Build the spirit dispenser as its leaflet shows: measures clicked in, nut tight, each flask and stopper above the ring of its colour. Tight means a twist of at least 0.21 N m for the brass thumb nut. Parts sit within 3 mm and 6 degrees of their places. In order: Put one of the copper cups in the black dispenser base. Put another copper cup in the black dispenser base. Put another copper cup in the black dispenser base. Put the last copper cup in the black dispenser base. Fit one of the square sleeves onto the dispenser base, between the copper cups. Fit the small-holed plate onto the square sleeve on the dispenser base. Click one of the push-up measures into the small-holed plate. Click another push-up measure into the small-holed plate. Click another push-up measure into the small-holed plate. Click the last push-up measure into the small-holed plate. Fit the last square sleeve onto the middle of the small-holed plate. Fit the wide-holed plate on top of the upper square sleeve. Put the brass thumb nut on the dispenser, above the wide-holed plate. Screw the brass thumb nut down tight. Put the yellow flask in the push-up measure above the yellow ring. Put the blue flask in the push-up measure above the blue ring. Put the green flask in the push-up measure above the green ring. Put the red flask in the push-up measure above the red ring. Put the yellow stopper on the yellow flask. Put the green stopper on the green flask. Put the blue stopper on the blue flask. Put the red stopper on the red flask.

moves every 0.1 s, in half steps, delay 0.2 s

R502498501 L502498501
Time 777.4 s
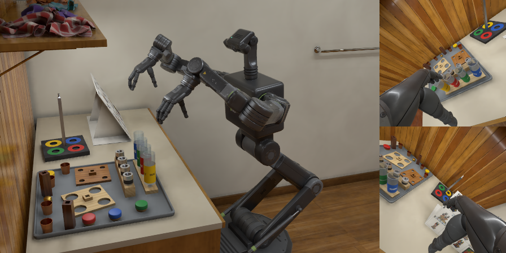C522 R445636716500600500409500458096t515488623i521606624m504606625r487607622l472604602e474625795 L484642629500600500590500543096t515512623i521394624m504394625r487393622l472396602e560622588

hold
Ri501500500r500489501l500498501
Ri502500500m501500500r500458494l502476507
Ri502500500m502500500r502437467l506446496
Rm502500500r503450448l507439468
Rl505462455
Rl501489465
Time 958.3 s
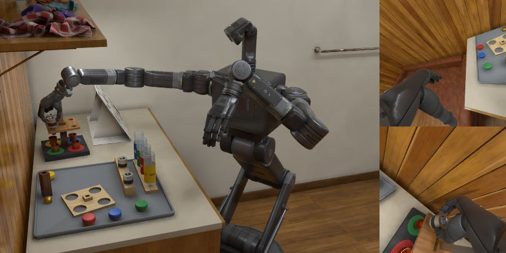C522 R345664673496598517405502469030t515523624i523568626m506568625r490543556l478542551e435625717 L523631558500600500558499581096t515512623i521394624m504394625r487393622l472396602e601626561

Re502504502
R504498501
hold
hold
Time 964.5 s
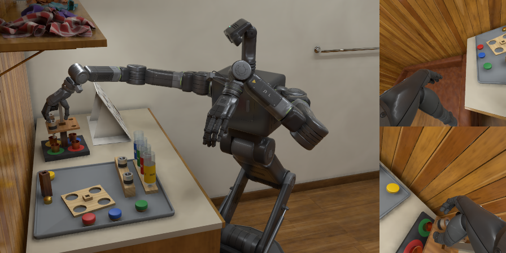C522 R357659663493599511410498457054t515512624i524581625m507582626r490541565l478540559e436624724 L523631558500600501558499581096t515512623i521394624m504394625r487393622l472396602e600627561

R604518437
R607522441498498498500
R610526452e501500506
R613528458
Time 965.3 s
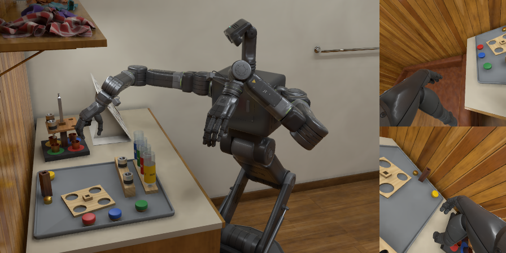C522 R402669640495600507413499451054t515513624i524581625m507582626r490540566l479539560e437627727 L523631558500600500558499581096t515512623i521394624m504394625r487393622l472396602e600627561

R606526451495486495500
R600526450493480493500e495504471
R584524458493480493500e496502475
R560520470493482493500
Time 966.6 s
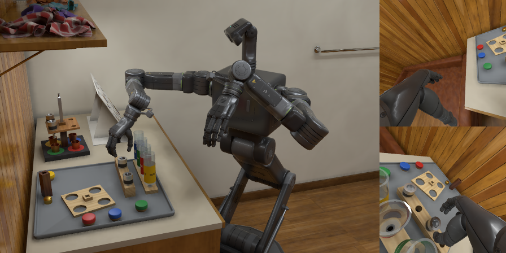C522 R431678625500600500423500436054t515513624i524581625m507582626r490540566l479539560e435629719 L523631558500600500558500581096t515512623i521394624m504394625r487393622l472396602e600627561

R504500503t500501500
R502512500t501507500i500497500m499496499r500500499l500500499
R502528500t500502500i500498500m499498500r499500500
R502538500t501508499i500496499m500495499r500500499
R502538500t500498500i500501500m500501500r500500501
R502530500i500501500m500501500
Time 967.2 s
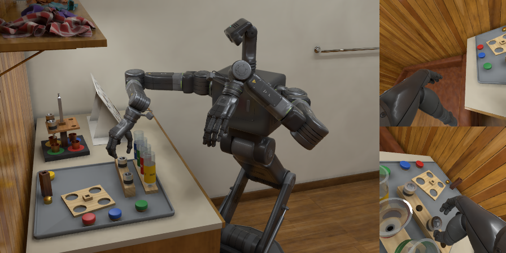C522 R431681625500600500423500436048t515516624i523579625m506579625r490540566l479539559e435630719 L523631558500600500558500581096t515512623i521394624m504394625r487393622l472396602e600627561

R502522500
hold
hold
hold
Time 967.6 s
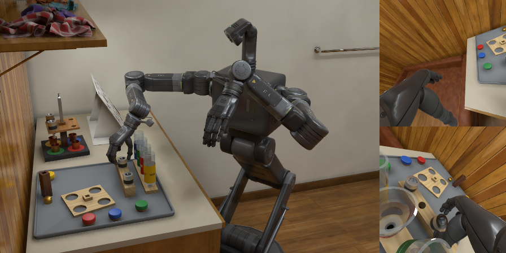C522 R431688625500600500423500436049t515515624i524579625m506579625r490540566l479539559e435632719 L523631558500600501558499581096t515512623i521394624m504394625r487393622l472396602e600627561

hold
R502498500
hold
R502498498
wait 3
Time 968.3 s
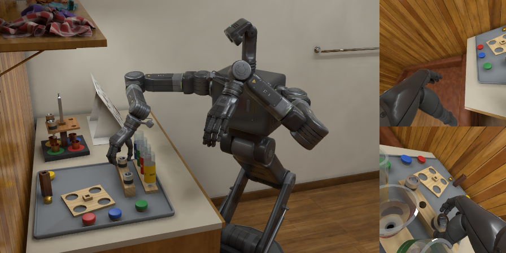C522 R431689625500600500423500436049t515515624i524579625m506579625r490540566l479539559e435633719 L523631558500600500558500581096t515512623i521394624m504394625r487393622l472396602e600627561

Rt500505500i500495500m500495500
hold
Rt500505500i500495500m500495500
Rt500504500i500496500m500495500
Rt500504500i500496500m500495500
Ri500496500m500495500
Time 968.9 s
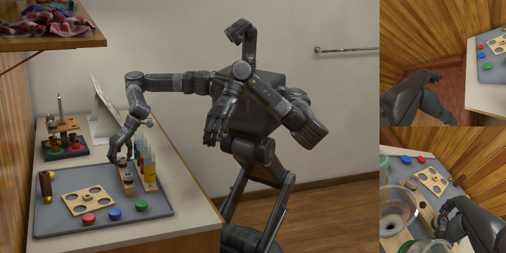C522 R431689624500600500423500436040t515519624i523574625m506574625r490540566l479539559e435633718 L523631558500600500558499581096t515512623i521394624m504394625r487393622l472396602e600627561

Rt500499500i500496500m500495500
Ri500496500m500501500
Ri500496500m500501500
Ri500495500
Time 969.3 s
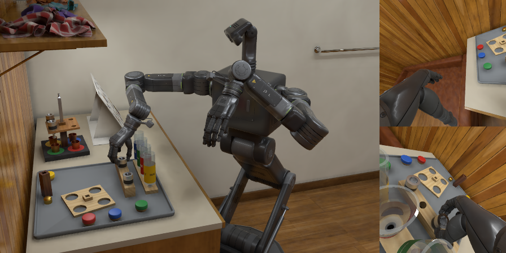C522 R431689624500600500423500436034t515521624i524570625m506570625r490540566l479539559e435633718 L523631558500600500558500581096t515512623i521394624m504394625r487393622l472396602e600627561

Rt500506499i500498499m500496499r500500499
Rt501514497i499496498m500493498r500500497l500501498
Rt501515497m500493498l501500497
Rt501514497i499494498r500500497l501501497
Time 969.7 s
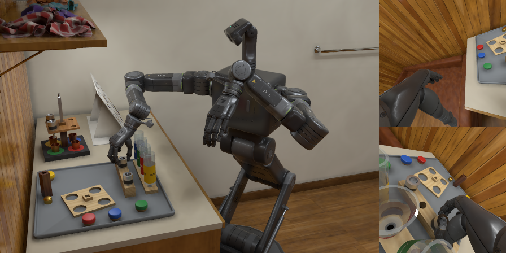C522 R431689624500600500423500436033t515520624i524566625m506570625r490540566l479539559e435633718 L523631558500600501558499581096t515512623i521394624m504394625r487393622l472396602e600627561

Rt501516497i499492499m500492498r500500497l501501498
Rt501519496i499491498m500491497r500500497l500500498
Rr500500497l500500498
Rt501520495i499490497m500490496r500500497l500500498
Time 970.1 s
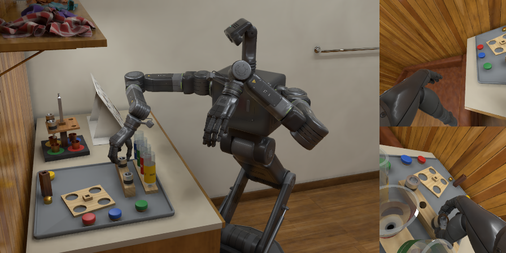C522 R431689624500600500423500436030t515522624i523567625m506568625r490540562l479540556e435633718 L523631558500600500558499581096t515512623i521394624m504394625r487393622l472396602e600627561

Rl500501498
R502494500r500501497l500501498
R502470500
R500438502
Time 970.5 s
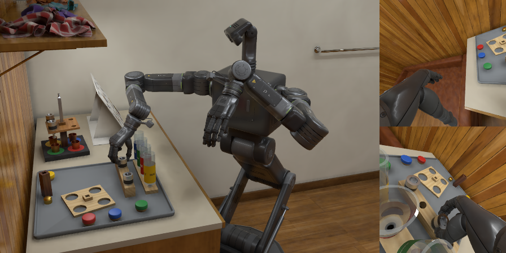C522 R431689624500600500423500436030t515522624i524566625m507568625r490540559l479540553e435633718 L523631558500600500558499581096t515512623i521394624m504394625r487393622l472396602e600627561

R493408507500508500500t502521495m499489497r499501499l500501499e499468504
R481398515500518500500e500466502
R458406533500530500500t502524493i498488497m499488496r500502499e502472513
R436428554502538500500t502527492i498487496m499487495e505478529
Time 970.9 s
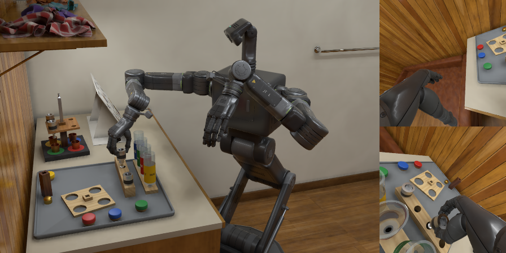C522 R430676625500600500421500438030t515522624i524566625m506568625r490541557l478541551e435630719 L523631558500600500558499581096t515512623i521394624m504394625r487393622l472396602e600627561

R423448572502542500500t502528491i498486496m499486494
R419456580502542500500
R423468584502542500500
R425468585502542500500
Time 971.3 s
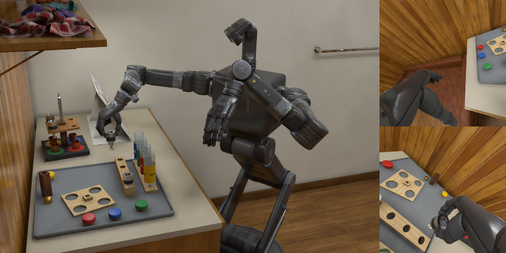C522 R417663636500600500408500461029t516523624i524566625m505567625r490543556l478542551e436625724 L523630558500600500558500581096t515512623i521394624m504394625r487393622l472396602e600626561

R428468589502542500500
R430470589502542500500
R430470591502542500500
R430472591502542500500
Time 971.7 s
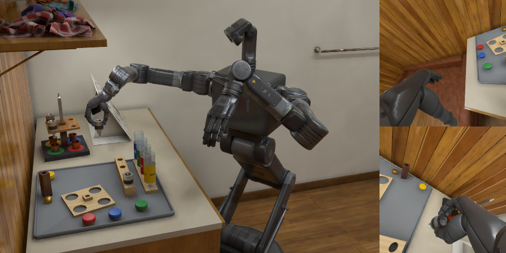C522 R399656656501600501400501492029t516523624i524566625m505567625r490543556l478542551e439625734 L523631558500600500558499581096t515512623i521394624m504394625r487393622l472396602e600627561

R430472591502542500500
R430472591502542502500
R428474591502542500500
R426474591500542500500e502490500 Le498500500
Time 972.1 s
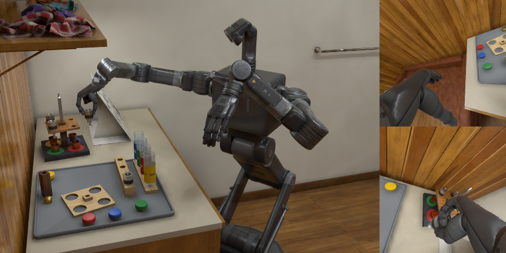C522 R386652672502600501402502518029t516523624i524566625m505567625r490543556l478542551e440625737 L523631558500600500558500581096t515512623i521394624m504394625r487393622l472396602e600627561

R424476588500540500500
R422480588502540502500
R421494580502540500500
R427510571502538500500
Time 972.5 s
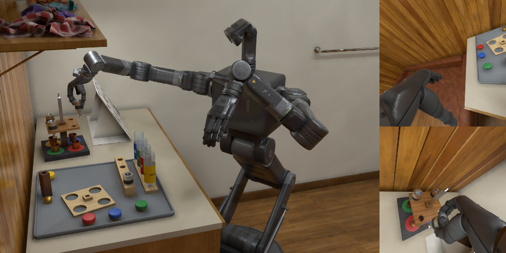C522 R371648691503600501411502545029t516523624i524566625m505567625r490543556l478542551e440623738 L523631558500600500558499581096t515512623i521394624m504394625r487393622l472396602e600627561

R447524548502530500500
R472528524502520502500t501527492
R491522507502510502500
hold
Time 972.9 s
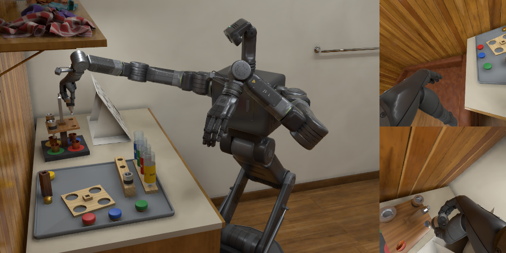C522 R357651703504600501424503565029t516523624i524566625m505567625r490543556l478542551e438622731 L523631558500600500558500581096t515512623i521394624m504394625r487393622l472396602e600627561

R504500501
hold
R502498500
hold
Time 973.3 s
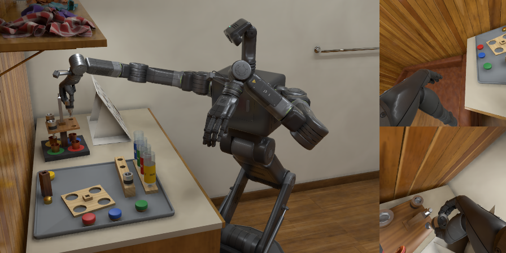C522 R357653704503600501426502567029t515523624i524566625m505567625r490543556l478542551e438623730 L523631558500600500558500581096t515512623i521394624m504394625r487393622l472396602e600627561

hold
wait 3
R504494501
hold
hold
